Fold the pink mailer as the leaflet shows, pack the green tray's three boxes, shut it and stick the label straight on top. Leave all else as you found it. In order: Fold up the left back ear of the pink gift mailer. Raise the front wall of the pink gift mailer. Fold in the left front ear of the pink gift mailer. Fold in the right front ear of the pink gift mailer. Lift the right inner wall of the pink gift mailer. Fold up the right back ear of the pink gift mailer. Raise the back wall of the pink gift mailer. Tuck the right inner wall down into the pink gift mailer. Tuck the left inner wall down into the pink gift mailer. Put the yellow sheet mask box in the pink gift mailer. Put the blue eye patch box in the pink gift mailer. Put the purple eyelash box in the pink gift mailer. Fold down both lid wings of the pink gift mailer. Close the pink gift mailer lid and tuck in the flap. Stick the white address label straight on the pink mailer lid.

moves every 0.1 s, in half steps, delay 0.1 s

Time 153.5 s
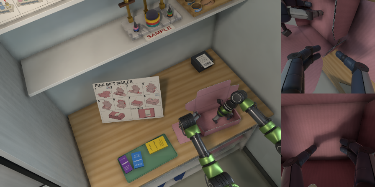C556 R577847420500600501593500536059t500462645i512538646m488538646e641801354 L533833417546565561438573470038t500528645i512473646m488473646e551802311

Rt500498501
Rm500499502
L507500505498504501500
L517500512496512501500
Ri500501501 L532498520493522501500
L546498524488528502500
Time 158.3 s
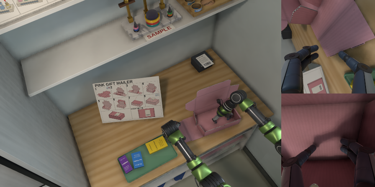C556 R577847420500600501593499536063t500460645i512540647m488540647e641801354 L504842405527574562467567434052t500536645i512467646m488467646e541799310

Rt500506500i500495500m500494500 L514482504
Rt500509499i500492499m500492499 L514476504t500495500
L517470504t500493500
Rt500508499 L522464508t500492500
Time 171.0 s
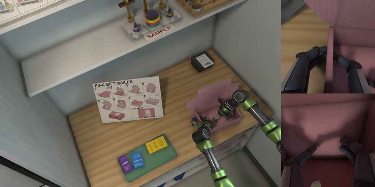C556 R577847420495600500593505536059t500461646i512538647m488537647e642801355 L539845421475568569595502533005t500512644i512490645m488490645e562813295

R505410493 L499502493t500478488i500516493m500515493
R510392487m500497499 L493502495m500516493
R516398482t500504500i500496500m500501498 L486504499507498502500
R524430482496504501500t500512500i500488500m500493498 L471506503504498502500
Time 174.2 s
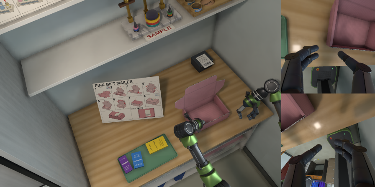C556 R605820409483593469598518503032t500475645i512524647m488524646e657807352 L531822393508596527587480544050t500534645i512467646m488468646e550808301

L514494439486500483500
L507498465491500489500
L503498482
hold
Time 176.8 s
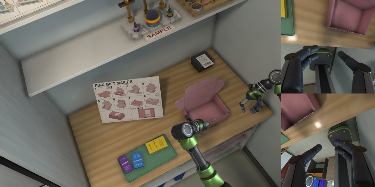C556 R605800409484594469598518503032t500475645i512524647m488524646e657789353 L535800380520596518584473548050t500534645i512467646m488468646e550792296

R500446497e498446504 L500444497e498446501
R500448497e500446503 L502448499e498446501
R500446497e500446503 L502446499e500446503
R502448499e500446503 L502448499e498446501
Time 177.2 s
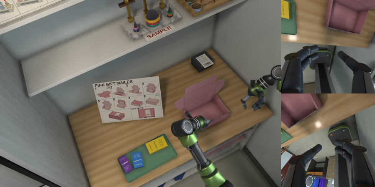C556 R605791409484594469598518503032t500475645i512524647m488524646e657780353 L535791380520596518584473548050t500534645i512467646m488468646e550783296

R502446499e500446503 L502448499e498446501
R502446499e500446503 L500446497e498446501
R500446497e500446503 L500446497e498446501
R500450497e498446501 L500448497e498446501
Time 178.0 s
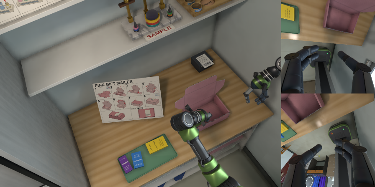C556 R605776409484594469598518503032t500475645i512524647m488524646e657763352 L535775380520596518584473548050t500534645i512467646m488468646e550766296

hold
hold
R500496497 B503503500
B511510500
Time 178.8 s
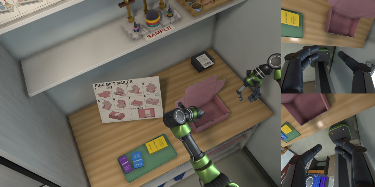C556 R593775414483593469598519503032t500475645i512524647m488524646e647762357 L524775385520596518584474548050t500534645i512467646m488468646e540765300

B547542500
B545540500
B540536500
B533530500
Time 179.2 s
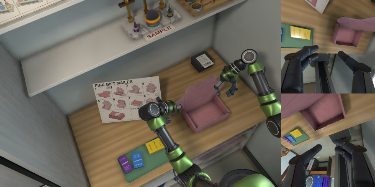C556 R568775424484594469598518503032t500475645i512524647m488524646e624762366 L498776395520596518584473548050t500534645i512467646m488468646e517765310

B524522500
B514512500
hold
hold
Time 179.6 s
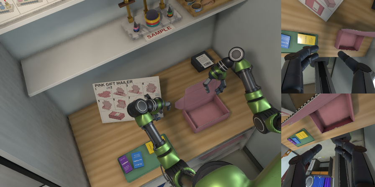C556 R557775428484594469598518503032t500475645i512524647m488524646e611762371 L487775400521596518584473548050t500534645i512467646m488468646e504765315

hold
hold
hold
hold
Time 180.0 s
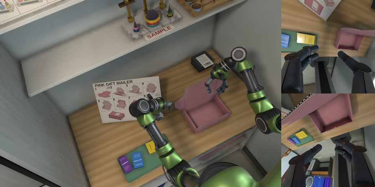C556 R559775428483594469598518503032t500475645i512524647m488524646e611762372 L489775399520596518584474548050t500534645i512467646m488468646e504765315

hold
hold
hold
B500499500
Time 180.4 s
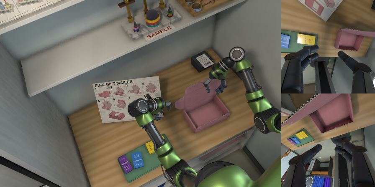C556 R558775428484594469598518503032t500475645i512524647m488524646e611762372 L488775399520596518584473548050t500534645i512467646m488468646e503765315

B501491500
B503476500
B506461500
B507452499
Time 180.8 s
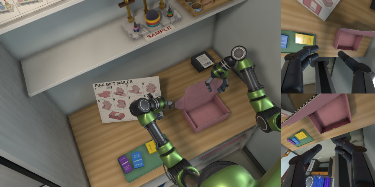C556 R561775431484594469598517503032t500475645i512524647m488524646e614762374 L492775402521596519584473548050t500534645i512467646m488468646e507765318

B507450499
B506455499
B505468500
B502485500
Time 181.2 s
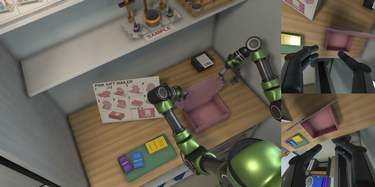C556 R582776444483593468598519502032t500475645i512524647m488524646e631762385 L512775415519596518584474547050t500534645i512467646m488468646e524765329

hold
hold
hold
hold
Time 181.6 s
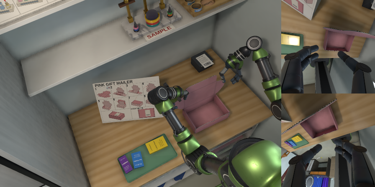C556 R580775443484594469598518503032t500475645i512524647m488524646e634762387 L510775414521596519584473548050t500534645i512467646m488468646e527765330

hold
L508498504
hold
hold
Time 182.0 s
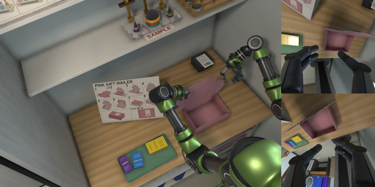C556 R582775444483593469598518502032t500475645i512524647m488524646e634762387 L512775415520596518584474547050t500534645i512467646m488468646e527765331

hold
R509524498508492501500 L488530486490480498500t500508500i500492500m500492500
R521554503516484500500 L481566477477460498500t500516500i500484500m500484500
R536590506526474500500 L469614463465432498500m500485500
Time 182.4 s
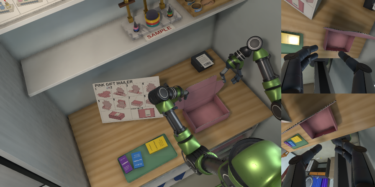C556 R582777444484594470598518505032t500475645i512524647m488524646e634762387 L511777414520597517581474553057t500538646i512464646m488464646e527765330

R543612508534466500500 L459642451460416499500i500490500m500490500
R546624508543456501500 L449664441460404502500
R545626510548446502500 L439670433464398509500
R537610513552440503500 L423664426471398519500
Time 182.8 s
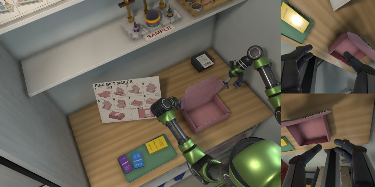C556 R589796446488598487595515529032t500475645i512524647m488524646e638767380 L503802406516599502546490588081t500550645i512451647m488452646e532770321

R528590521555436506500 L407650419479400531500
R516562528557436510500 L387628412488404541500
R504538533558436514500 L375606409494414552500
R494516536557434515500 L389576423498434548500
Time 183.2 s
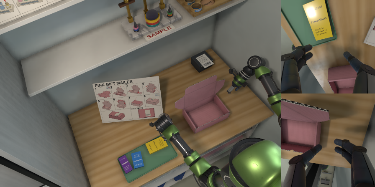C556 R594811451484598514577503564032t500475645i512524647m488524646e641770373 L487827392501600495489505599082t500550645i512451647m488451646e539774309

R488502539557434515500 L419548443501456538500
R485496538554432512500 L455524467502476524500
R487494537555432509500 L480510485
R487490537553430508500
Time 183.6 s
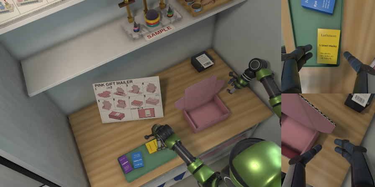C556 R591812458466587535547483587032t500475645i512524647m488524646e642771371 L473835383483598493463500593082t500550645i512451647m488451646e542776303

R488488533551432505500
R491488526538444502500
R494492518527462501500
R496494511516478500500
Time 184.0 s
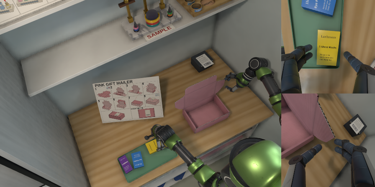C556 R589810464449576541514460591032t500475645i512524647m488524646e642770373 L473835383481598493463500593082t500550645i512451647m488451646e543776303

hold
hold
hold
hold
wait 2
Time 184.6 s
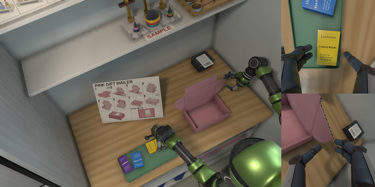C556 R588810465447574542508456589032t500475645i512524647m488524646e642770374 L473835383481598493463500593082t500550645i512451647m488451646e543776303

R502500499
hold
hold
R503498497
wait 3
L499516496500498500500
L496532493
L496546493
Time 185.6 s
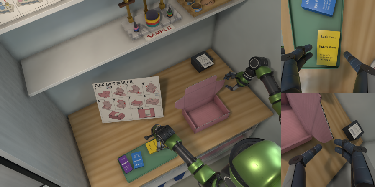C556 R589810465447574542508456589032t500475645i512524647m488524646e642770374 L473836383481598493462500593082t500550645i512451647m488451646e543776303

L499548496
L500540497
L502528499
hold
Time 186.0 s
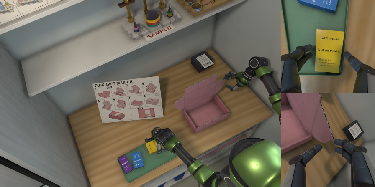C556 R589810465447574542508456589032t500475645i512524647m488524646e642770374 L472844382481598492462500592082t500550645i512451647m488451646e542776303

hold
hold
Lt500496500i500504500m500504500
Lt500488500i500512500m500512500
Lt500496500i500503500m500503500
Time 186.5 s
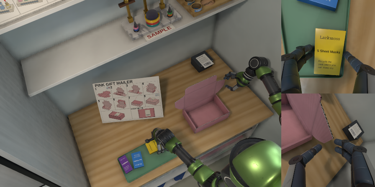C556 R589810465447574542508456589032t500475645i512524647m488524646e642770374 L472846383481598492462500592081t500549645i512452646m488452646e542776303

Lt500489500i500508500m500508500
Lt500484498i500510499m500510499
Lt500482498i500512499m500512499
Lt500481497i500513498m500514498
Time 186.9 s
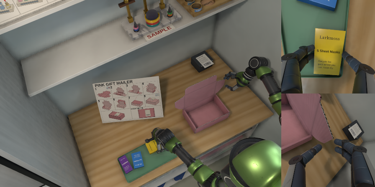C556 R589810465447574542508456589032t500475645i512524647m488524646e642770374 L472846383481598493462500592068t500543645i512459647m488459647e542776304

Lt500481497i500514498
hold
Li500513499
L500496497
L500478497
L500458497
L500446497
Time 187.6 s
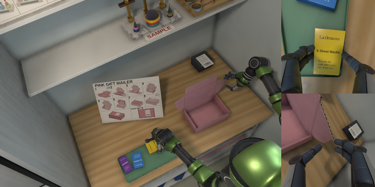C556 R589810465447574542508456589032t500475645i512524647m488524646e642770374 L472844383481598492462500592067t500542645i512459647m488459646e542776303

L502448499
L502462499
L500476500
hold
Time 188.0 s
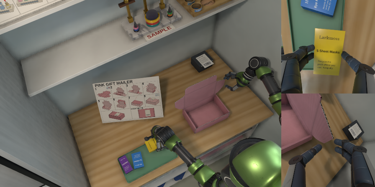C556 R589810465447574542508456589032t500475645i512524647m488524646e642770374 L472836382481598492462500592067t500542645i512459647m488459646e543776302

hold
hold
L524482516494516499500
L551464536490534498500
L581446560485558497500
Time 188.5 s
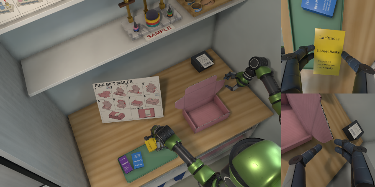C556 R589810465447574542508456589032t500475645i512524647m488524646e642770374 L473835383481598492463501593067t500542645i512458647m488459646e543776303

L601438572482572497500
L615440579483582496500
L623448579488588495500
L629464577492590494500
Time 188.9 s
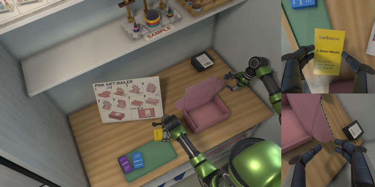C556 R589810465447574542508456589032t500475645i512524647m488524646e642770374 L488826394479597490500510599067t500542645i512459647m488459646e542775307

L634474576498590494500
L637486574501590494500
L637490571506588495500
L638496570509584495500
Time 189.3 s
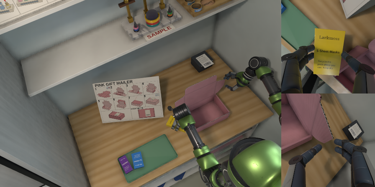C556 R589810465447574542508456589032t500475645i512524647m488524646e642770374 L510821408478597498551513585067t500542645i512459647m488459646e543774313

L640500568512576493500
L643506568514564491500
L640514565514550488500
L617514553511534488500
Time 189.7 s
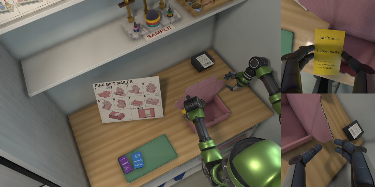C556 R589810465447574542508456589032t500475645i512524647m488524646e642770374 L534821420483598513584508554067t500542645i512458647m488459646e545773319

L585516536509522490500
L549540522
L526572509502504496500
L514596504499502498500
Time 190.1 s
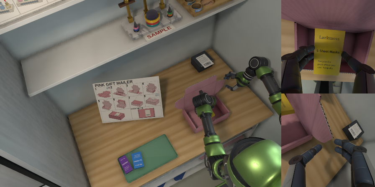C556 R589810465447574542508456589032t500475645i512524647m488524646e642770374 L550825428490597520592501540067t500542645i512458647m488459646e548771323

R499498498 L510598502
L507580502499500498500
L504556499
L502532499
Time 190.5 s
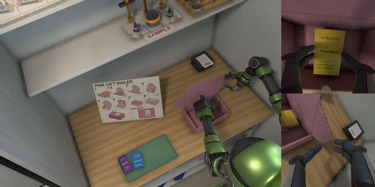C556 R589810465447574542508456589032t500475645i512524647m488524646e642770374 L553841429491598519592500539067t500542645i512458647m488459646e548770327

L500518497t500487499i500511499m500511499
Lt500496500i500504500m500504500
Lt500501500i500499500m500499500
Lt500502500i500498500m500498500
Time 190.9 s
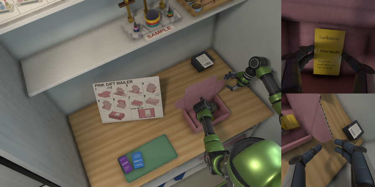C556 R589810465447574542508456589032t500475645i512524647m488524646e642770374 L553846429492598519592500540067t500543645i512458647m488458646e548770328

Lt500503500i500497500m500497500
Lt500504500i500496500m500496500
Lt500504500i500496500m500496500
hold
hold
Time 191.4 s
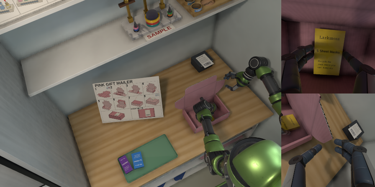C556 R589810465447574542508456589032t500475645i512524647m488524646e642770374 L553846429492598519592500540078t500548645i512453647m488453646e548770328

hold
L500494497
L500474497
L501448494
L501428494
L501420492500502497500t500499500m500501500
